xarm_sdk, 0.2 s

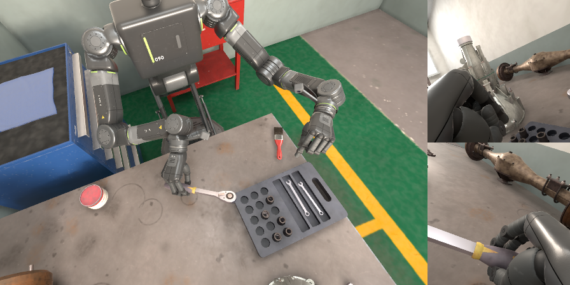R 573 -123 95, 48 0 -88, 64 -68 35, 4, tips 15 36 122, 26 56 124, 5 54 124, -10 44 56, -22 42 51. L 643 236 201, 34 -64 -69, -60 42 -68, 0, tips 21 -44 81, 17 -48 124, 6 -43 74, -10 -41 66, -23 -38 60. Camera 826 -71 773, -49 13 -86, 38 92 -7
right.set_servo_cartesian([572.8, -122.9, 95.2, 158.2, -19.3, 51.0])
right.set_gripper_position(37)
right.move_thumb(14.7, 35.9, 122.0)
right.move_index(25.5, 56.4, 124.3)
right.move_middle(5.4, 53.8, 123.5)
right.move_ring(-10.2, 43.7, 55.9)
right.move_little(-22.0, 41.7, 50.8)
left.set_servo_cartesian([643.5, 236.2, 201.2, -135.1, -14.2, -138.5])
left.set_gripper_position(0)
left.move_thumb(21.4, -43.7, 80.6)
left.move_index(17.3, -47.7, 124.5)
left.move_middle(6.3, -43.2, 74.5)
left.move_ring(-10.4, -40.6, 66.3)
left.move_little(-22.6, -38.5, 60.2)

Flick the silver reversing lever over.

right.set_servo_cartesian([556.0, -150.0, 85.7, 163.4, -19.2, 44.2])
right.set_gripper_position(0)
right.move_thumb(21.4, 67.1, 106.1)
right.move_index(20.6, 39.9, 117.3)
right.move_middle(4.9, 45.3, 118.8)
right.move_ring(-10.1, 43.5, 55.5)
right.move_little(-21.6, 41.8, 50.9)
left.set_servo_cartesian([642.0, 238.6, 202.0, -135.1, -14.2, -138.5])
left.move_thumb(21.3, -43.8, 80.7)
left.move_index(17.3, -47.5, 124.8)
left.move_middle(6.5, -43.0, 74.5)
left.move_ring(-10.3, -40.4, 67.0)
left.move_little(-22.9, -38.8, 60.4)
